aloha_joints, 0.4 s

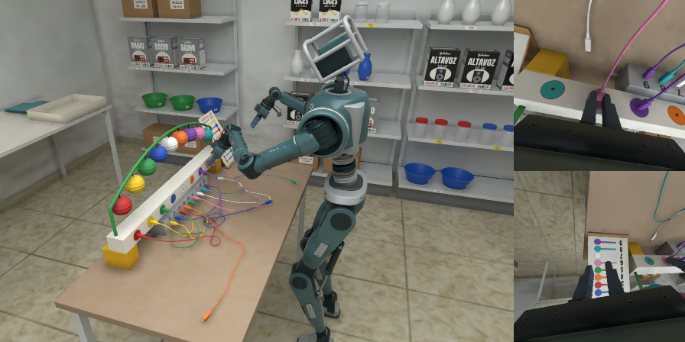R joints 20 51 -4 111 60 -84 0, 499 -342 204, 52 21 -82, -38 93 0, 22. L joints 57 4 -64 73 22 -81 59, 601 -9 118, 56 1 -83, -1 100 0, 11. Torso joints 462. Base. Camera -104 1431 890, 28 -84 -46, -95 -31 -1
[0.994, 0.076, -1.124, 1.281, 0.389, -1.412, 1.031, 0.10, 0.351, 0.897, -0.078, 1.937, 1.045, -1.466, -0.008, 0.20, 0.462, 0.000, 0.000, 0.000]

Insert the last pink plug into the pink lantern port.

[0.992, 0.076, -1.123, 1.277, 0.378, -1.400, 1.032, 0.00, 0.352, 0.897, -0.080, 1.935, 1.045, -1.466, -0.009, 0.20, 0.462, 0.000, 0.000, 0.000]
